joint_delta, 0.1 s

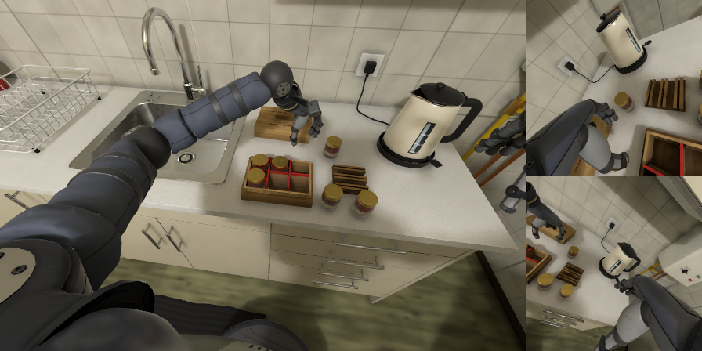R joints 99 61 -64 129 80 -99 65, 440 -220 292, 0 0 -100, 100 0 0, 96, tips 15 -12 123, 21 106 124, 4 106 125, -13 107 122, -28 104 102. L joints 68 30 -59 86 60 -72 15, 637 92 115, -1 0 -100, -83 55 1, 59, tips 15 -10 124, 24 -83 126, 6 -84 125, -10 -40 65, -22 -40 57. Torso joints 734. Camera 122 28 531, 61 23 -76, 35 -94 0

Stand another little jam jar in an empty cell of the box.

R500500500500500500500500 L525416488387484522471501t500500500i500500500m500500500r500500501l501500501
